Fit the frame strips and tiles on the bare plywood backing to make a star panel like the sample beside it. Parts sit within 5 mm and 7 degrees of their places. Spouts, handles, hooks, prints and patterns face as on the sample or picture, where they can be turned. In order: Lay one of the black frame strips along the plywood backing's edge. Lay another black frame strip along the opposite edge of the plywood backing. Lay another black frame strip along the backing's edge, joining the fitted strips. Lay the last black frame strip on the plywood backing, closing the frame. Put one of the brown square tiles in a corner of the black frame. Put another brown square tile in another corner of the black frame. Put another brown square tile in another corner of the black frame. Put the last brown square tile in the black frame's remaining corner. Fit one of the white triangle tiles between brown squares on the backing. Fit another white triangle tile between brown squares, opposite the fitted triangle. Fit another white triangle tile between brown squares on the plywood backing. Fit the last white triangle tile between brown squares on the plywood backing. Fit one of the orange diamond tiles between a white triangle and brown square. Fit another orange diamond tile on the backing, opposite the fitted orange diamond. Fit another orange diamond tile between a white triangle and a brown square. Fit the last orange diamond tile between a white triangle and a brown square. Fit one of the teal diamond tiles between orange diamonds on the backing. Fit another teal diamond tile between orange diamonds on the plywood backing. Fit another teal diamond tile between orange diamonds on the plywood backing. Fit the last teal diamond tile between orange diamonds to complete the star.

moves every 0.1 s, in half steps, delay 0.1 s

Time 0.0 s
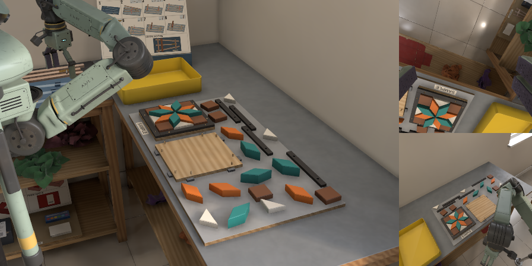C529 R384649619500600500432500573120e451617567

hold
B503502495
B511506483
B522510467
B533515452
B540518442
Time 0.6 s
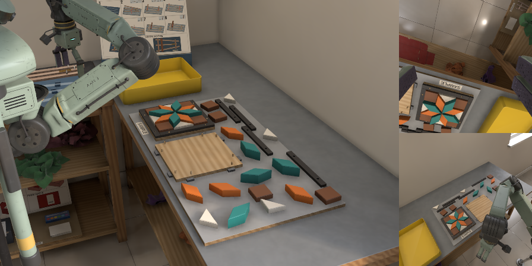C529 R397649623500600500438500579120e460617565

B545520434
B546520433
B544519435
B538517443
B529513457
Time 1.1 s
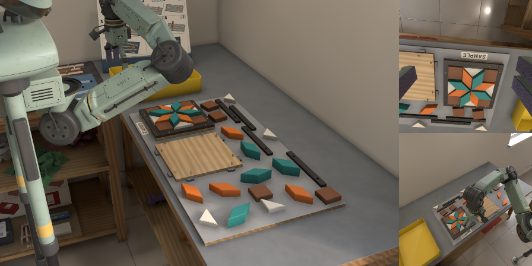C529 R432649628499600500457500590120e479617558

B520509471
B508504487
hold
hold
hold
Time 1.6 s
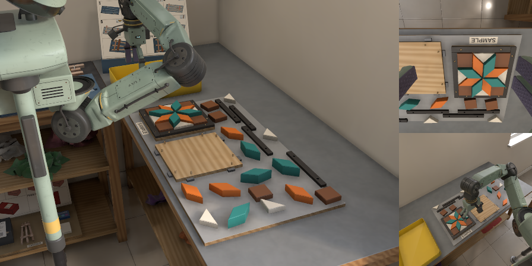C529 R444649627500600500463500593120e487617553

hold
hold
hold
R511504503500506500460
R525512507500512500460
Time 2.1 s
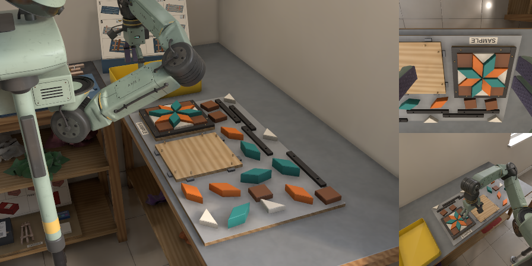C529 R444649627500600500464500593120e487617553

R546522509500522500460
R564528514500530500460
R576536518500534500460
R577542519500536500460
R580544519501538499460
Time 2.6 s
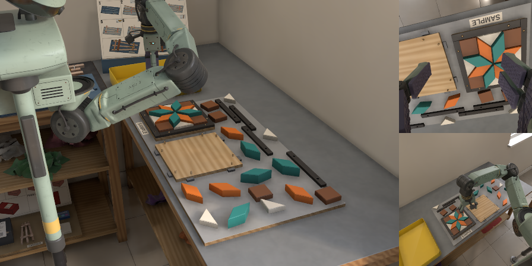C529 R459656631499600500487500599086e488620550

R580544519501538499460
R580544519501538499461
R581544521501538499500
R580544519501538499500
R577544519500536497500
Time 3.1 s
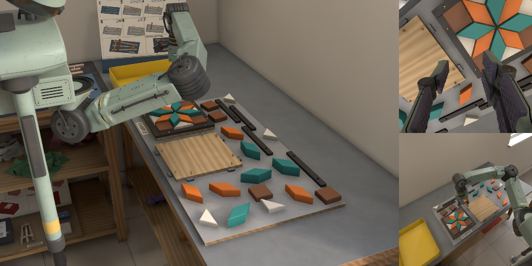C529 R481668636499600500523500597041e490625548

R578544521500538497500
R577542519501538499500
R578544521501538499500
R578544521501536499500
R578544521501536499500
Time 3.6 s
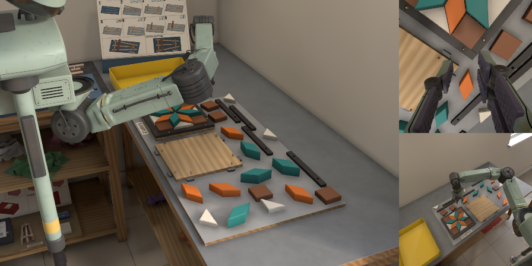C529 R502680642500600500555500583034e492630552

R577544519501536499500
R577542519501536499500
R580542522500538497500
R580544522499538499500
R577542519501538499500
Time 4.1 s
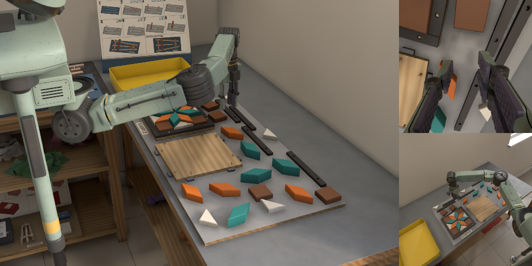C529 R523692647500600500580500560034e494636560

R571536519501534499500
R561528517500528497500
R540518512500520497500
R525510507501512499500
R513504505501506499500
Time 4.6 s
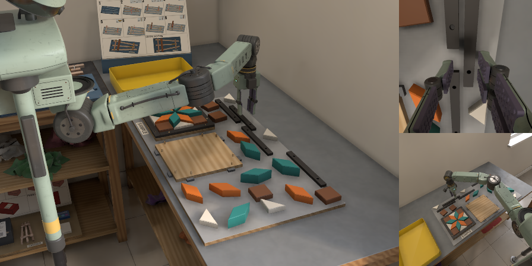C529 R539700651500600499593500537034e494642572

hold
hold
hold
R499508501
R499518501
